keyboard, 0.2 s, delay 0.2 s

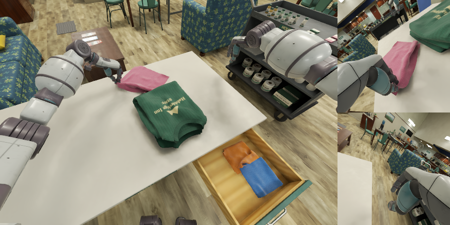R 391 490 766, 1 99 14, 6 -14 99, 31, tips 21 33 153, 30 83 155, 6 84 155. L -329 583 663, 0 100 0, -84 0 -54, 0, tips 20 -46 154, 31 -62 155, 6 -62 155. Base. Head 0 55. Camera 1426, 0 82 57, 100 0 0

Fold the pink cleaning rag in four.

B -3 2 0.9
